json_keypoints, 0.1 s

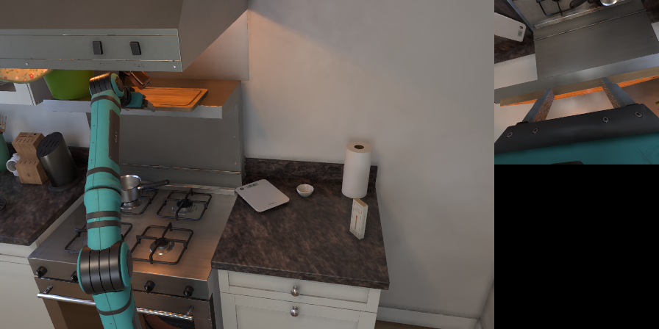R 361 506 501, 57 57 -59, -71 71 0, 90. Camera -38 -843 992, 47 74 -48, 83 -55 -4
{"arm": {"points": [292.5, 438.3, 572.2, 400.0, 467.5, 501.4, 322.5, 545.4, 501.1]}}

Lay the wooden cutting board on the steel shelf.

{"arm": {"points": [295.3, 441.4, 572.2, 402.9, 470.4, 501.5, 325.5, 548.5, 501.1]}}
